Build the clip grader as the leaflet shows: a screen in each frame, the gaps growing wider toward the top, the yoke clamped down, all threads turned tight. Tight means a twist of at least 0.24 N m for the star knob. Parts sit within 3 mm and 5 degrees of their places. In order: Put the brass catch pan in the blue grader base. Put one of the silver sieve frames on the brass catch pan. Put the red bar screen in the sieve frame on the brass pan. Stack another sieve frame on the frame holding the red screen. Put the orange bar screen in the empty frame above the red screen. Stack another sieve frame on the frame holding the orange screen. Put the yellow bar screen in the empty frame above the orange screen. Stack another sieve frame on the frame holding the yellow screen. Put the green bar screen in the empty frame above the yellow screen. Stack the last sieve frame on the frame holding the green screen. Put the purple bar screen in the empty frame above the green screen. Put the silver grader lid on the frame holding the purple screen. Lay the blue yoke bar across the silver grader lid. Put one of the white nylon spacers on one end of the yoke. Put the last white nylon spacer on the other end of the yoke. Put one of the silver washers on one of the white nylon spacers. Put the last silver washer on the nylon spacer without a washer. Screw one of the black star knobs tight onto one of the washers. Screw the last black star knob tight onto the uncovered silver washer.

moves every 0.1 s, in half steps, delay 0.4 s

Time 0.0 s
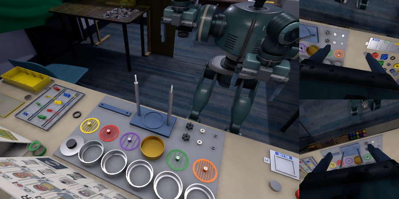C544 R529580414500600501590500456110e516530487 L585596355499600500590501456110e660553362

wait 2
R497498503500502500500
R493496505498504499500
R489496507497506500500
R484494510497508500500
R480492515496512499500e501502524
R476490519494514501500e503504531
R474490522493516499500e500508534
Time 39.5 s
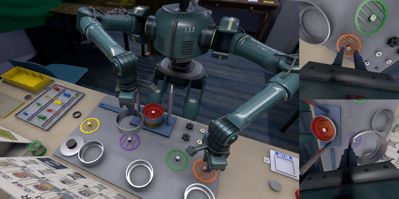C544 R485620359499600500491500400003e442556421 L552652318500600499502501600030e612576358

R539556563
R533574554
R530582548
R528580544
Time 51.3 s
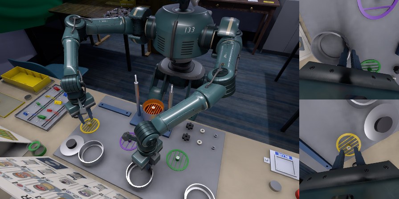C544 R428653374499600501428500430030e417572444 L498658322499600500567501574012e561588360

hold
L500486500
L499468504500500500500
L496446520
L496434543
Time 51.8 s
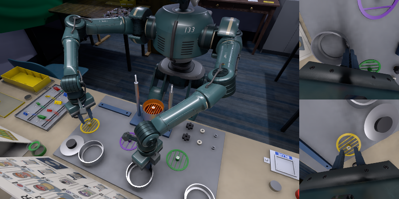C544 R428653374499600501428500430030e417572444 L498658322499600499567501574003e561588360

L493432565
L491440583e528444497
L489444592
L490444590
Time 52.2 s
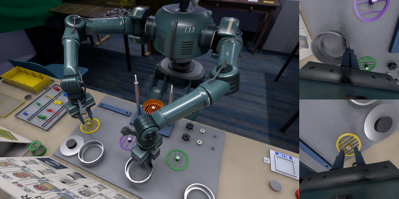C544 R428653374499600501428500430030e417572444 L497653323499600500567501574003e563584360

L490442590
L492444592
L503452593
L516460596
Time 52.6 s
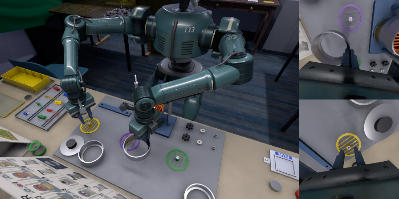C544 R428653374499600501428500430030e417572444 L496639339499600499567501574003e568573359

L533472595
L545484589
L556496583e538474501
L561502577
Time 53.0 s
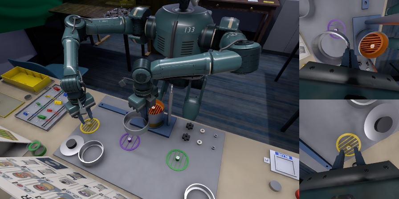C544 R428653374499600501428500430030e417572444 L495627362499600499567501574003e570564360

L549504556
L530504536
L513502516
hold
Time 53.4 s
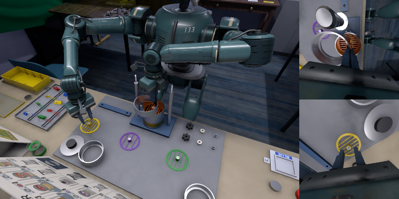C544 R428653374499600501428500430030e417572444 L505625380499600499567501574003e577558360

hold
hold
hold
hold
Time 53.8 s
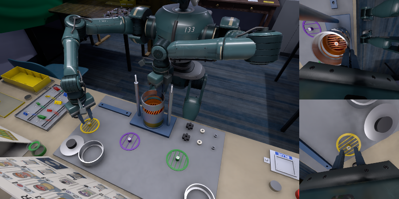C544 R428653374499600501428500430030e417572444 L511625387500600500567500574003e581556360

hold
R502510501 L500510500
R503522500501502498494 L500522500
R503534500 L500522500
R501536498500500500500 L500516497
R499532502e504506493 L500514500
R499522502e504502493 L500516500
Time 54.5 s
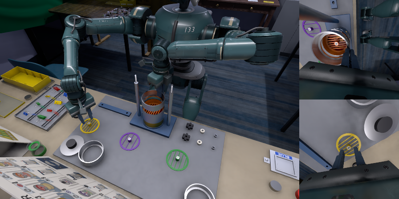C544 R428654374499600500428500430030e417572444 L511626387500600500567500574003e581557360

Re500502500 L500510500
hold
R500500500
hold
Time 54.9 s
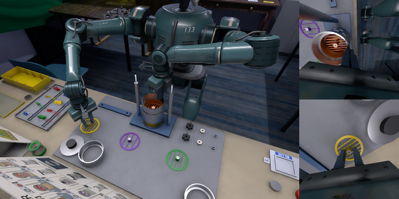C544 R428661374500600501428501431024e418575442 L511630387500600500567500574003e580559360

R500500500500500500476 L500502500500500500514
hold
R500500500
hold
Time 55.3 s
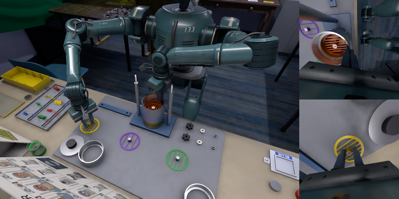C544 R428662374500600501428500431024e418575441 L511632387499600500567501574003e580559359

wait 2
L500484500
L500464497
L499438486
R500498500 L495422472500500500507
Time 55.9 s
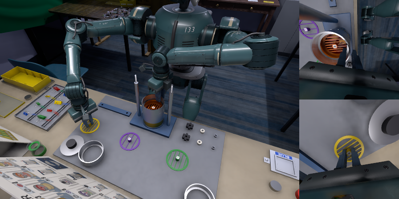C544 R428662374500600501428500431014e418575441 L511632387499600500567501574017e580560359

R502484501 L491430445
R506468499 L488452420e513490503
R523450491 L489478400e510504498
R545438483 L491496394e505516494
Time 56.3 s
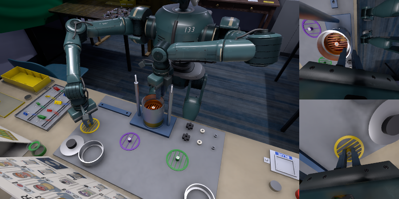C544 R428662374500600501428500431014e418575441 L511625386499600500567501574017e582557360

R572436476 L503512393e508524491
R586442475 L515522398e513524490
R593446473 L531534403
R594446471 L543542411
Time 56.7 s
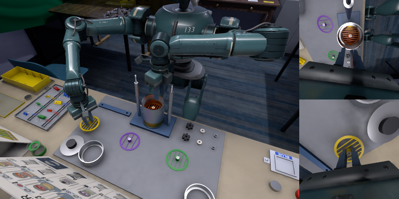C544 R430656373500600501428500431014e418573442 L509614370499600500567501574024e584555361

R592448470 L552548418
R592448470 L555548424
R593448473e552468460 L558550424
R594448477 L557550425
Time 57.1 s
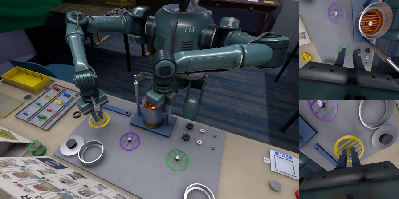C544 R447643368499600501428500431014e424566436 L512618348499600500567500574024e587560359

R599450491 L560552425
R600460508 L558552426
R597470531 L558550426
R591478550 L558548426
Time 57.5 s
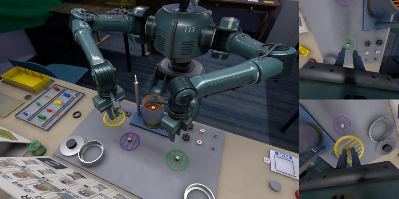C544 R466632362499600501428500431014e433560427 L523628331499600500567501574024e594567357

R583486563 L557548428
R573494566e516470506 L551546433
R556498554 L538536448
R535498537 L524522468499500502500
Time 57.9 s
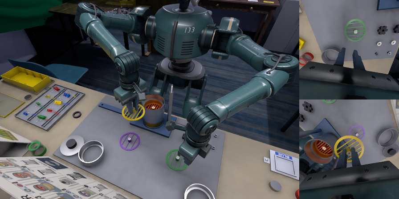C544 R487623363499600501428499431014e443554422 L535639315499600500567501574024e599574356

R516498518 L511510483
hold
hold
L499498502
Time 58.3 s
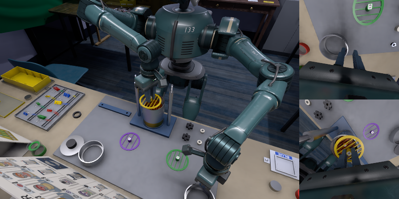C544 R502622376498600500428499431014e446548423 L546648301499600500567501574024e598581355

hold
hold
hold
R498512499 L500510500
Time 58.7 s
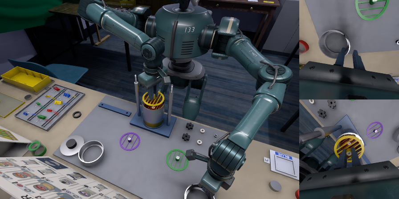C544 R504621379499600500428500431014e447547423 L548649299499600499567501574024e598582355

R498524499 L500522500500500500488
R500524500 L500534500
R500516500 L500536500
R500512500498500499500 L502530501
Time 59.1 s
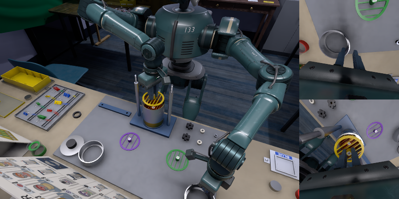C544 R504621378499600500428500431014e447547423 L548649299499600499567502574024e598582355

R500516500 L500520500
R500524500 L500510500
R502532501 L500504500
R500528500
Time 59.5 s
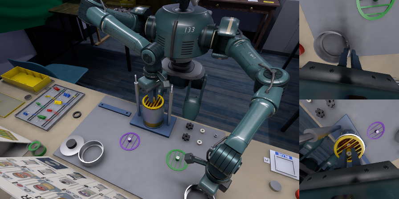C544 R504626378499600500428500431014e447549422 L548656299499600499567501574012e598585355

R500520500
R501510498
hold
R500502500
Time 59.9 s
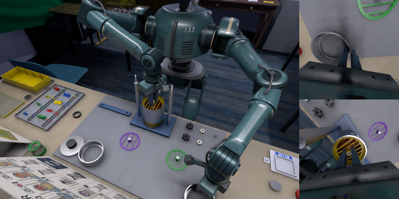C544 R504631379499600500428500431014e447551420 L548658299499600499567501574012e597586355

hold
R500502500500500500512 L500500500500498500488
hold
hold
hold
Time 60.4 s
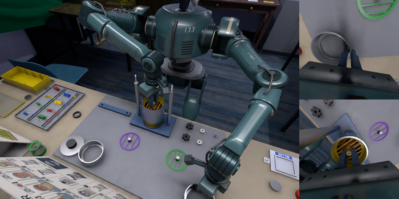C544 R504633378499600500428500431014e447552420 L548658299499600499567502574012e597586355

hold
hold
hold
hold
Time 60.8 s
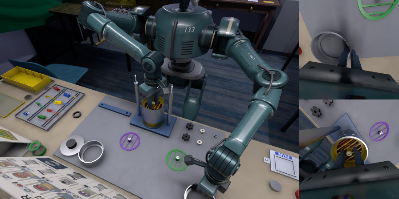C544 R504633378499600500428500431026e447552420 L548658299499600499566501575012e597586355

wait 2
R500484500
R497466497500500500497 L500498500
R485452480500496500500 L500484500
R468452463500490500500 L497464503
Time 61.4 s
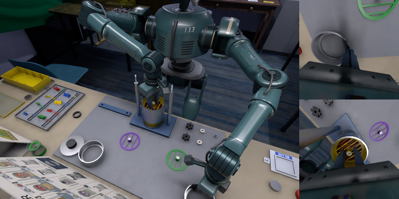C544 R504633378499600500428500431026e447552420 L548658299499600499566501575003e597586355

R449468442500482500500e492504504 L485446521e512462502
R432488431500476500500 L470434543
R421508429500472500500 L458434564
R413524439500470500500 L450440576
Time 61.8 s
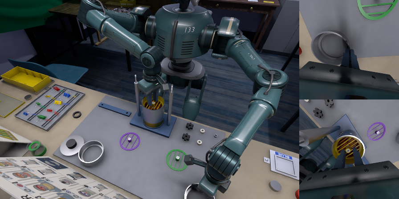C544 R503627377499600500428500430023e446551421 L548657299499600499566501575003e597586355

R409538450500470503500 L447442583
R408546463499470502500 L447442583
R409552472500470500500 L445444582
R408558476500470500500 L444444583
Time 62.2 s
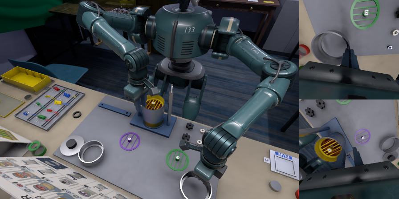C544 R492623365500600500438500421023e443554421 L544646305499600499566502575003e601577356

R410558477499472502500 L445444582
R410556477499472502500 L445444582e471460507
R411554478499472502500 L445444582
R417552481499474502500 L448446584
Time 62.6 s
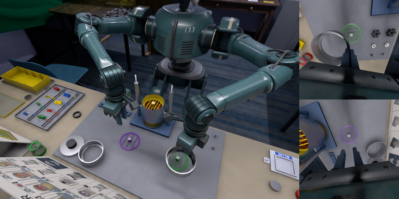C544 R471633355500600501460501408023e438564421 L531633325499600499566502575003e601570357

R437540485500480500500 L454454590
R459526490500486500500 L461464597
R484510494 L473482602
R494502498499498502500 L482496610e475476511
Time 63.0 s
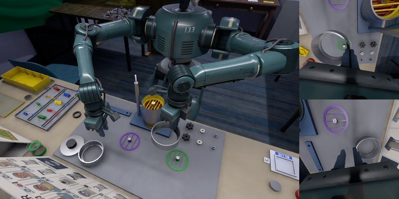C544 R452645350500600501480501402023e435574421 L520621343499600499566501575003e594562358

L494512607e480480509
L501520599e478486508
L504518576
L503512549503502500500
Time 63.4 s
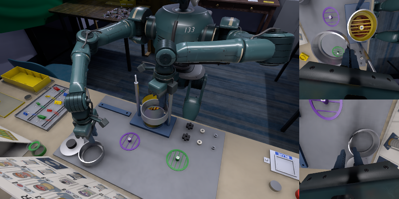C544 R442651347500600501490501400023e435579420 L512614363499600499566501575003e588556360

L501506524
L499502507500500500500
hold
hold
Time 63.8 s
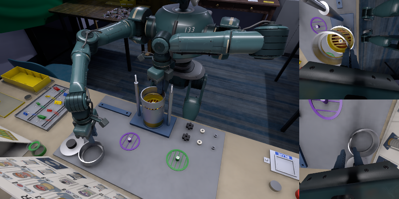C544 R442651347500600501490501400023e435579420 L511617384499600499566501575003e583553362

hold
hold
hold
L501510498
